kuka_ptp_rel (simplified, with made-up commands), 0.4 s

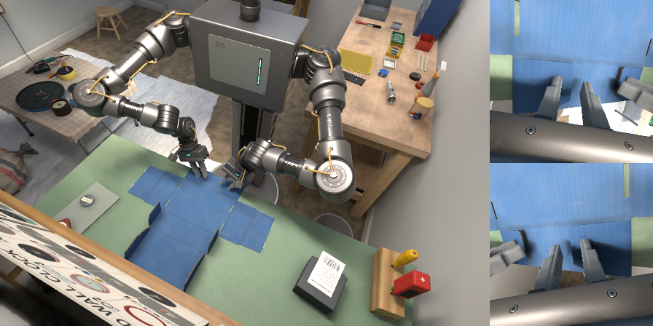R joints 74 22 -109 130 -52 -43 0, 355 -46 29, 20 41 -89, 6 -91 -41, 25. L joints 75 27 -109 130 -49 -40 -8, 358 64 29, 18 -42 -89, -11 -91 41, 26. Torso joints 767. Base. Camera 879 313 922, -58 -20 -79, -39 92 5

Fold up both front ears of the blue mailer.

R: PTP_REL {A1 5.34, A2 -1.42, A3 0.17, A4 4.69, A5 -4.37, A6 1.44, A7 9.01}
R: GRIP(25.7)
L: PTP_REL {A1 8.00, A2 -1.62, A3 0.32, A4 6.32, A5 -5.04, A6 2.60, A7 11.75}
L: GRIP(28.6)
SET_torso({t1 -0.8})
